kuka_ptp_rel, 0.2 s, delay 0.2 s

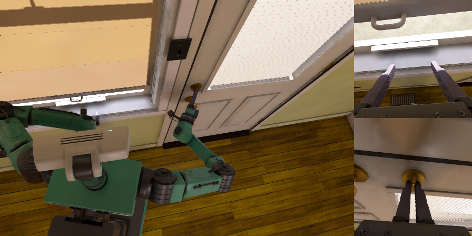R joints 43 69 -89 96 -58 -58 -131, 566 -313 1000, 99 -16 0, 0 1 100, 8. L joints 69 56 -101 138 -163 93 108, 375 173 912, 66 25 -71, 34 -94 0, 80. Torso joints 817. Camera -44 -138 2117, 38 -8 -92, 14 -98 15

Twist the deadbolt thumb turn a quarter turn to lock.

R: PTP_REL {A1 0.07, A2 0.11, A3 -0.02, A4 0.08, A5 0.00, A6 0.17, A7 -0.33}
R: GRIP(29.8)
